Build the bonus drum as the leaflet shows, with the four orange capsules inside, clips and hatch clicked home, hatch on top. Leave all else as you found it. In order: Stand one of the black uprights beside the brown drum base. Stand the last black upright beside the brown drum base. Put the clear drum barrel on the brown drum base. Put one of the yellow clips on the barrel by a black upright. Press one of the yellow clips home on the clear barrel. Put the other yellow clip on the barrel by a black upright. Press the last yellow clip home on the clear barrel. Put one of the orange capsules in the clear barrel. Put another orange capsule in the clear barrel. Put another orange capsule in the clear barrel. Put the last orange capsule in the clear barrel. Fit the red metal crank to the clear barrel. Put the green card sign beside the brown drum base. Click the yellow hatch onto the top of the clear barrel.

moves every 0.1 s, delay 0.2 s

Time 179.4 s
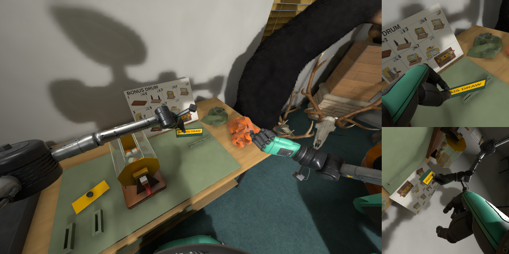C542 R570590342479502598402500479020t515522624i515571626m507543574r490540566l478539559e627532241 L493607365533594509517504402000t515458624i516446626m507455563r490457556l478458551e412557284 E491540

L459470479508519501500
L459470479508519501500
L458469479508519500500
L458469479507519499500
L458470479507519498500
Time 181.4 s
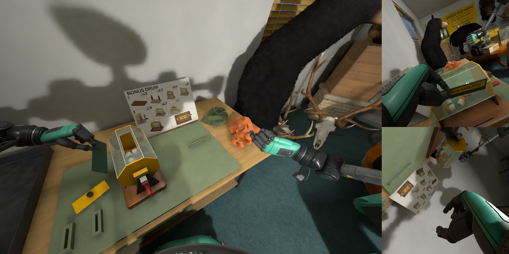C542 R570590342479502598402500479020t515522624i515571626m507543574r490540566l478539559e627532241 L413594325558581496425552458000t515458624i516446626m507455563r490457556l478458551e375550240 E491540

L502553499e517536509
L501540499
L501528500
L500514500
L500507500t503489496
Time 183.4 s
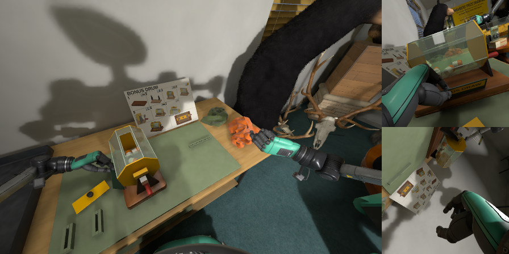C542 R570590342479502598402500479020t515522624i515571626m507543574r490540566l478539559e627532241 L414629326561579496432551447000t516457624i516446626m507455563r490457556l478458551e384570245 E491540

L502505500
L503505501499498501500
L506503502500499500500
L506500503501499499500
L507500503501499498500e503507500
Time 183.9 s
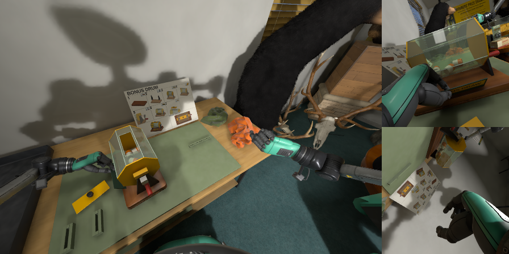C542 R570590342479502598402500479020t515522624i515571626m507543574r490540566l478539559e627532241 L414630326561579497433550446000t516458624i517446626m507455563r490457556l478458551e385571244 E491540

L505501502501500497500e505509500
hold
L501501500501500499500
L501501500
hold
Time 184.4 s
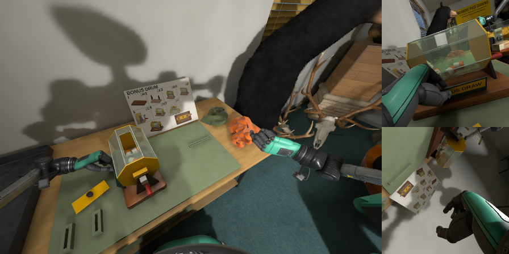C542 R570590341479502598402500479020t515522624i515571626m507543574r490540566l478539559e627532241 L416629327564577499435554446000t516458624i516446626m507455563r490457556l478458551e386573244 E491540

hold
L502501501501500499500
L503502503501500498500
L503502503502500497500
L504503503502500497500
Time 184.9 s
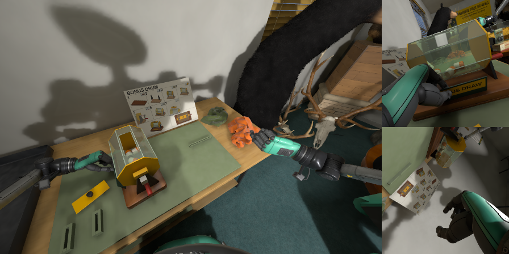C542 R570590342479502598402500479020t515522624i515571626m507543574r490540566l478539559e627532241 L417629328565576500436555447000t516458624i516446626m507455563r490457556l478458551e386573244 E491540

L505505502e508509504
L505506502e508509504
L505507501t500490496
L504507501
L503505501500500499500
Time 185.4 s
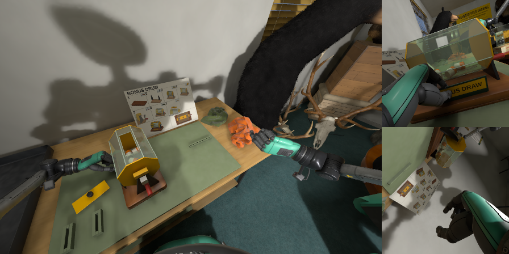C542 R570590342479502598402500479020t515522624i515571626m507543574r490540566l478539559e627532241 L418630329568574502438558448000t517458624i516444626m507455563r490457556l478458551e389577246 E491540

L502503501
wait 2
Lt500503500i500501500l501500500
Lt501502499
Lt502502499i500501500
Lt502502499
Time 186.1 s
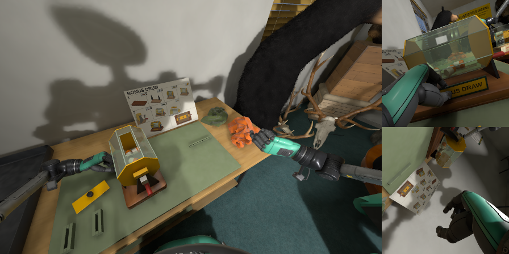C542 R570590342479502598402500479020t515522624i515571626m507543574r490540566l478539559e627532241 L419632329568574501438558448000t516459624i516444626m507455563r490457556l478458551e390578247 E491540

Lt502504500
Lt501507501
Lt500510502i500501500
Lt498506501
Lt497501500
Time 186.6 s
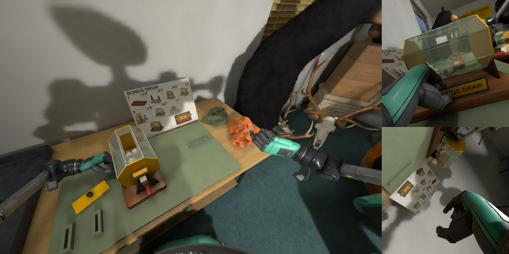C542 R570590342479502598402500479020t515522624i515571626m507543574r490540566l478539559e627532241 L419632330568573502438559448001t519465623i516444626m507455563r490457556l479458551e390578247 E491540

Li500501500
hold
Lt500499500i500501500
Lt500499500
L499499500501500499500i500501500
L499498499501500498500
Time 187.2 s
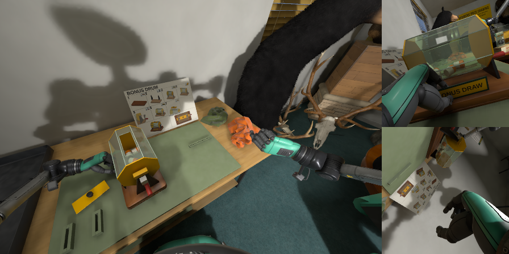C542 R570590342479502598402500479020t515522624i515571626m507543574r490540566l478539559e627532241 L419632330568573502438559448006t516469624i516442627m507455563r490457556l479458551e390578247 E491540

L500497499502500497500
L500497499502500497500
L499496500502500496500
L499496500502500496500
L499496499503500496500
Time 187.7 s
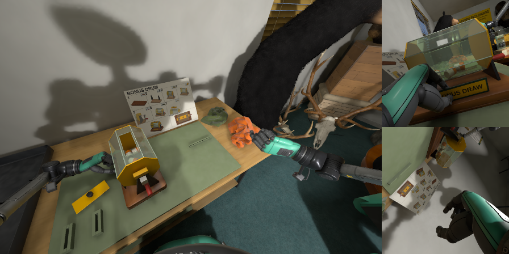C542 R570590342479502598402500479020t515522624i515571626m507543574r490540566l478539559e627532241 L419631329571570503440562449005t516468624i516442627m507455563r490457556l479458551e391578247 E491540

L498496498503500496500e504506499
L494492495t499501500i500499500e500503495
L488489492t499502500
L481486488499502504500
L478487484498505509500
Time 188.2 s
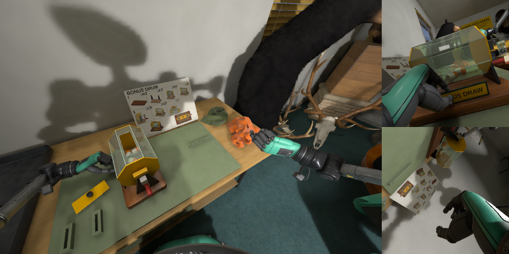C542 R570590341479502598402500479020t515522624i515571626m507543574r490540566l478539559e627532241 L418628328575566506444568452005t516469624i516443627m507455563r490457556l479458551e392580246 E491540

L482491485499509513500t500501500
L489497487500512514500
L493501488501513514500
L493501488501513514500
L494501488502514514500
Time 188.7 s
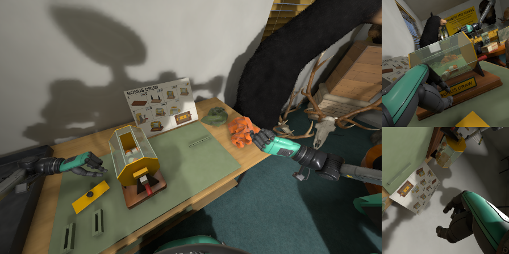C542 R570590342479502598402500479020t515522624i515571626m507543574r490540566l478539559e627532241 L408625321561579497427555460006t515471624i516445626m507455563r490457556l479458551e386573242 E491540

L493501488502514515500
L493502487503514514500
L493502487503513514500
L494502487504513513500
L494501487505513513500
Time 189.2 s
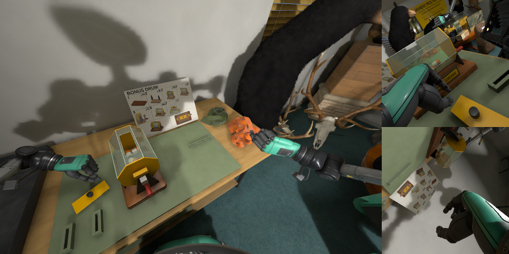C542 R570590342479502598402500479020t515522624i515571626m507543574r490540566l478539559e627532241 L403626314537592489408535483006t515471624i516445626m507455563r490457556l479458551e382568242 E491540

L493502486506514513500
L493502486506514513500
L493502487506513512500
L494502488506512511500
L495502491505509509500
